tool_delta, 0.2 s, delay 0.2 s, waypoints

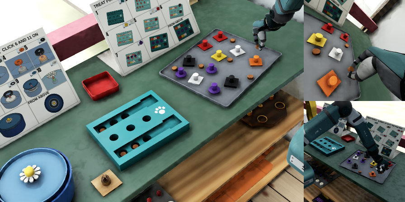R 333 919 1255, 0 100 0, -20 0 98, 9, tips 15 29 124, 15 62 125, 6 44 71. Camera 1785, -6 68 73, 100 9 0

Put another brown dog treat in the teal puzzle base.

R575463471501500485491t500502499i500498499m500500500
